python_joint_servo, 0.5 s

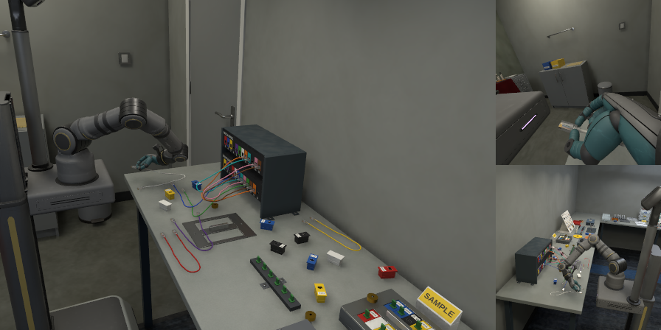R joints 43 60 47 105 4 77 -63, 295 94 72, -84 5 -54, 6 100 -1, 2, tips 14 28 90, 15 47 92, 5 38 53. Torso joints 587. Base. Camera -11 -1476 706, 44 82 -36, 89 -45 5
arm.servo_j([0.752, 1.049, 0.826, 1.828, 0.078, 1.340, -1.104])
arm.gripper.move(0.002)
arm.move_thumb(0.014, 0.028, 0.090)
arm.move_index(0.015, 0.047, 0.092)
arm.move_middle(0.005, 0.038, 0.053)
torso.move(0.587)
base.move(0.000, 0.000, 0.000)

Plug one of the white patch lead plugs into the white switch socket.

arm.servo_j([0.943, 0.873, 0.916, 1.963, 0.501, 1.651, -0.753])
arm.gripper.move(0.000)
arm.move_thumb(0.017, 0.044, 0.081)
arm.move_index(0.018, 0.032, 0.082)
arm.move_middle(0.005, 0.038, 0.052)
